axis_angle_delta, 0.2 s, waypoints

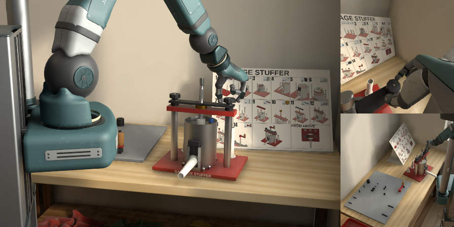R 514 276 1080, -1 37 -93, 100 3 0, 25, tips 15 19 124, 15 74 125, 6 44 69. Base. Camera 64 -1047 1391, 19 95 -25, 98 -20 1

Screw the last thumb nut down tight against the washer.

position: 0.1 0.1 0.0; rotation: -0.66 -0.06 0.75 6.1; gripper: 2.4; thumb: 0.1 0.0 0.0; index: 0.0 -0.1 0.0; middle: 0.0 -0.1 0.4
base: 0.0 0.0 0.0
